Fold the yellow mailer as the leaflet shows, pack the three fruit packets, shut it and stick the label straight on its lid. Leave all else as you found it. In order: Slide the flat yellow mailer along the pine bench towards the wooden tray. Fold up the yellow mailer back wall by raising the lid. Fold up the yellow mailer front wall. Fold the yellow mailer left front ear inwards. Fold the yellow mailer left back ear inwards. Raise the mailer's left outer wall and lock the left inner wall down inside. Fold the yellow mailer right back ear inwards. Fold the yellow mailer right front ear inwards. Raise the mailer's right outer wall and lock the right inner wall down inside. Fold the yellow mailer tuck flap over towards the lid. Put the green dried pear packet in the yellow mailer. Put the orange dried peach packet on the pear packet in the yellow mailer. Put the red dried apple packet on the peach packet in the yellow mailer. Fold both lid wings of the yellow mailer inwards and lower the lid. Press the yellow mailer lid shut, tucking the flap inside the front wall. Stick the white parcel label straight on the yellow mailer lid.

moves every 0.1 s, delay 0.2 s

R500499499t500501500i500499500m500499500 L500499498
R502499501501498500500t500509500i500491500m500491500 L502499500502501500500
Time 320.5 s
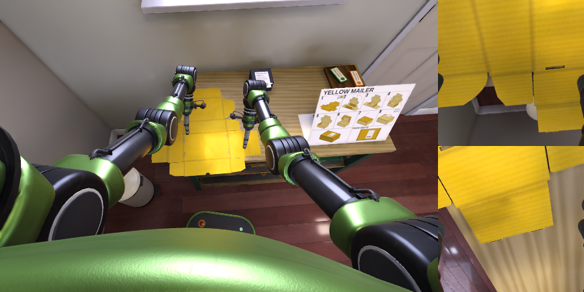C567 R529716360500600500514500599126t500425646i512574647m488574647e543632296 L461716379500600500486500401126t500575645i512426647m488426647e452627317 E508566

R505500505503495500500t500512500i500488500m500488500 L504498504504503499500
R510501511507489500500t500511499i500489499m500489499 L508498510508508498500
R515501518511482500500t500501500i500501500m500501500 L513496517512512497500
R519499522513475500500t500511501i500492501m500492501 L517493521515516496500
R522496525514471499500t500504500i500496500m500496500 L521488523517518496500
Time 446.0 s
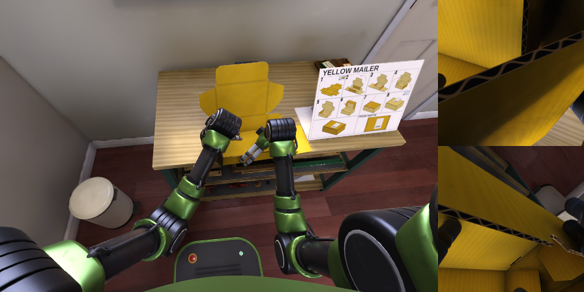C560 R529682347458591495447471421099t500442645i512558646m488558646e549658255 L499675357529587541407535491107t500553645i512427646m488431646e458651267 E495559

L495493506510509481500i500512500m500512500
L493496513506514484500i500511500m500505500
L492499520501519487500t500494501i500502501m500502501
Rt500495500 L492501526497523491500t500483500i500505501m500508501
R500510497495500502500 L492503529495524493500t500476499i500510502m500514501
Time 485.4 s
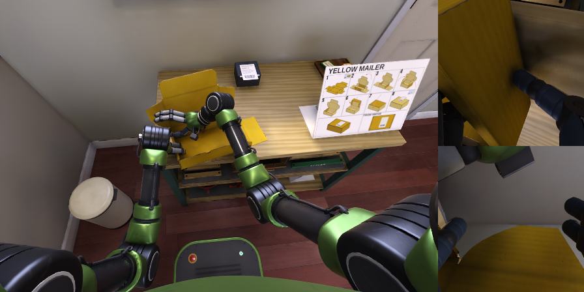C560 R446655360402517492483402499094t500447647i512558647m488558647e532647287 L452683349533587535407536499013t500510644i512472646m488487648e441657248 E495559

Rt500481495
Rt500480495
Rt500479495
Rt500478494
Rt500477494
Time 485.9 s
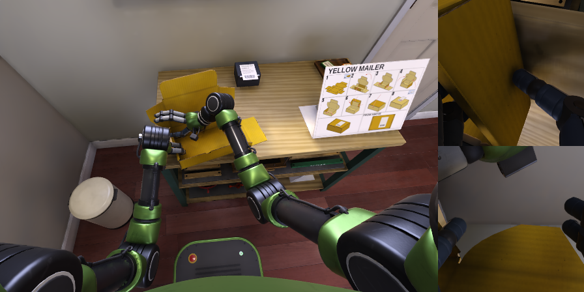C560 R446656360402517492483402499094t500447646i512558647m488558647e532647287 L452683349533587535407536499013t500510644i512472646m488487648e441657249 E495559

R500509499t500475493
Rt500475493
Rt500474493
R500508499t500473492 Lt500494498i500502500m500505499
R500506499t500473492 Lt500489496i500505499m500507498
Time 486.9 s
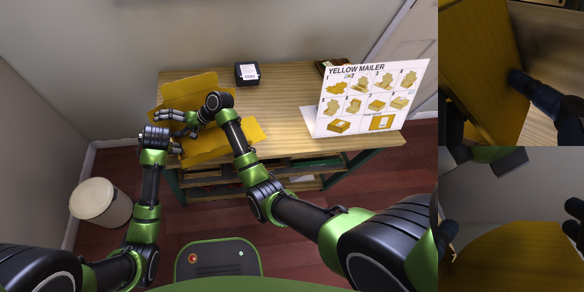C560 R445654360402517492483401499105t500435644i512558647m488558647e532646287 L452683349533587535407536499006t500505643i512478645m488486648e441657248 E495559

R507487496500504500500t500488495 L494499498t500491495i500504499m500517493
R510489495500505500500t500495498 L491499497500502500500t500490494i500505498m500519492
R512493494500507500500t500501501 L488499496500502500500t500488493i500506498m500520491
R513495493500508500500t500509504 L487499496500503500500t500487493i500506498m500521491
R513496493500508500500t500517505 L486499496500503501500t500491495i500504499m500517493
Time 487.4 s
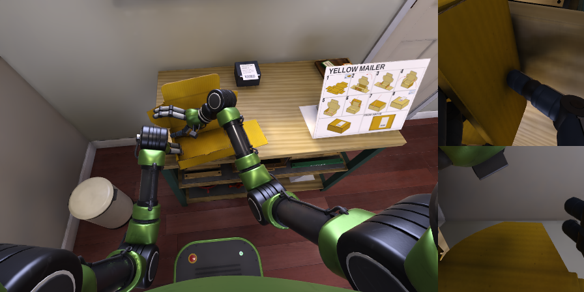C560 R448649358401517497483401500119t500421639i512558647m488558647e533648284 L450683348534587534407536500005t500504641i512478645m488486648e441657247 E495559

R513496494500508500500t500516505 L487499496500503501500
R513496494500508500500t500511503 L487499496500503501500
R513496494500509500500 L487500496500503500500
R512496494500508500500 L487500496500503500500
R511497494500507500500 L488500497t500490495
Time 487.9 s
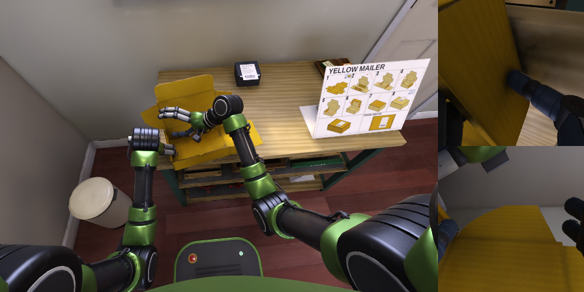C560 R453647356402517510483401502101t500440646i512558647m488558647e537651278 L444683346535588533407536505005t500504641i512478645m488486648e440657246 E495559

R508498495500506501500 L491499497500502500500
R506499496 L493499498
hold
R502499498500501500500
hold
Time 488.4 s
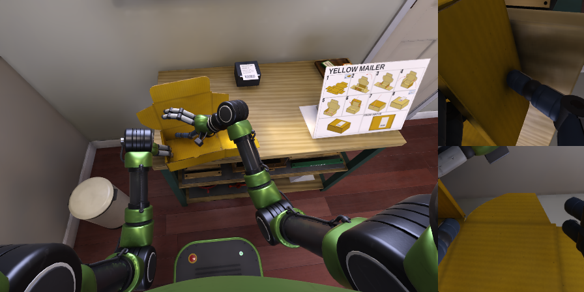C560 R456647355403516516484401504100t500440646i512558647m488558647e539653273 L440683346536588532407536507005t500504641i512478645m488486648e440657246 E495559

hold
hold
R509502500501499499500t500506500i500493500m500494500 L500500499501501500500
R521506502t500511500i500488500m500488500 L500500499501502500500
R540512505500497498500t500511500i500488500m500488500 L499499499500504500500
R557518506500496497500t500511500i500488500m500488500 L498499499500505500500
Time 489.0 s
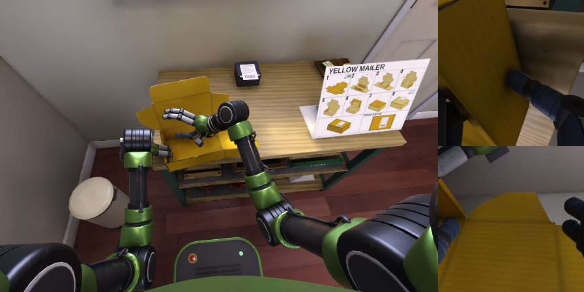C560 R457647355403517516483401503094t500443646i512554647m488555647e540653273 L440683346536588532407536507005t500504641i512478645m488486648e440657245 E495559

R570522508500494497500t500511500i500488500m500488500 L497499499500507500500
R578524509500494496500t500511500i500488500m500488500 L497499499500507500500
R581524509500494496500t500512500i500488500m500488500 L497499499500508500500
R582525508500494496500t500512500i500488500m500488500 L497499499500507500500
R580528507500494496500t500512500i500489500m500488500 L497499499500507500500
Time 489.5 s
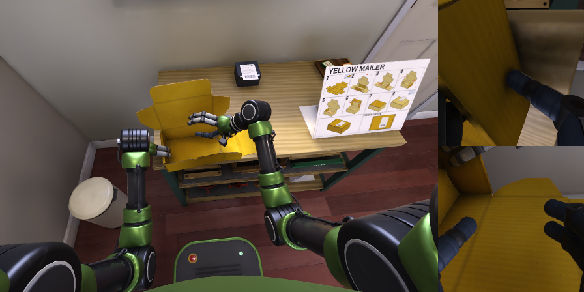C560 R482655358403521510479402502058t500461646i512536647m488536647e547654272 L439683346538588529408536515005t500504641i512478645m488486648e440657246 E495559

R577531505500494496500t500505499i500496499m500496499 L497499498501506500500
R566531504499495497500t500516495i500488497m500488497
R554528502499496497500t500504499i500497500m500497500 Li500503500m500518493
R535520500t500512496i500491498m500490498 L500500499500501500500
R520512499t500497502i500502501m500502501
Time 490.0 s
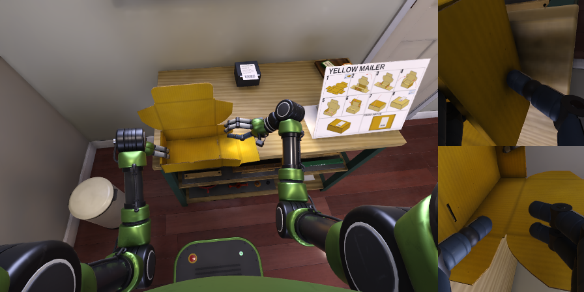C560 R512667361403525502475403501025t500479643i512521645m488521645e554653276 L438683345541588526409535522005t500504641i512478645m488486648e439657246 E495559

R508505499t500496502i500503501m500503501
hold
Rt500497501
hold
Lt500491496i500502500m500517493
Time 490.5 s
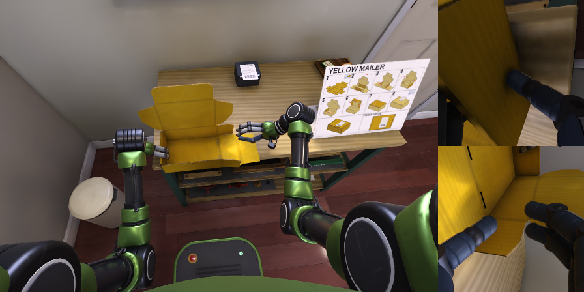C560 R519671361404527501473404501028t500477645i512522646m488522646e555653276 L438683345541588525409535523005t500504642i512478646m488486648e439657246 E495559

hold
Li500502499m500516493
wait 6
Lt500496498i500501500m500508497
Lt500501500i500501500m500501500
Lt500502500i500498500m500499500
Lt500503500i500497500m500498500
Lt500503500i500496500m500496499
Lt500513501i500492500m500489498
Lt500523503i500484501m500482498
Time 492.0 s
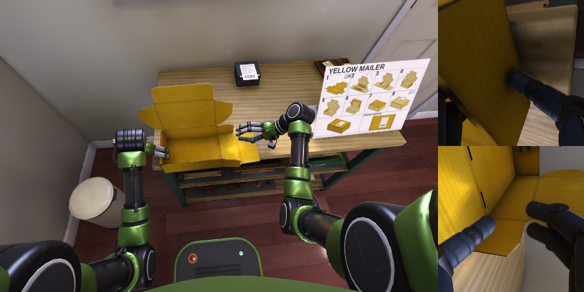C560 R519671361404527501473404501029t500476645i512522646m488522646e555653276 L438683345541588526409535523011t500507642i512475646m488483649e439657246 E495559

Lt500529503i500477501m500478499
Lt500525502i500480501m500482500
Li500489500m500489500
Li500499500
Lt500503500i500504500
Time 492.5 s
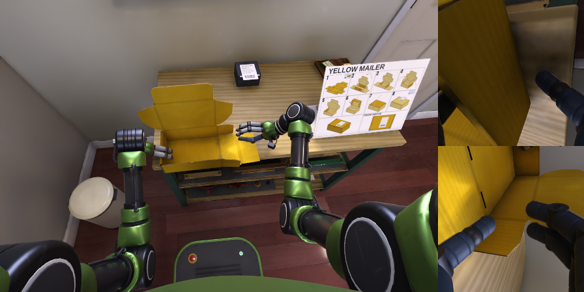C560 R519671361404527501473404501029t500476645i512522646m488522646e555653276 L438683345541588526409535523066t500539646i512451647m488460647e439657246 E495559

Li500506500
Li500505500
L500498499
L500496499
L500491499
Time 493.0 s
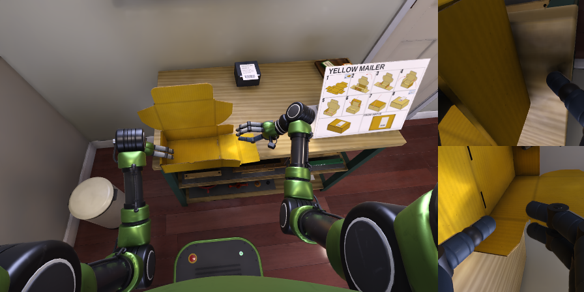C560 R519671361404527501473404501029t500476645i512522646m488522646e555653276 L438683345541588526409535523070t500544646i512456647m488457647e439657246 E495559

L500483498501500500500
L500472497503499499500
L500462496506498499500
L501457495508498499500
L504457495508500500500
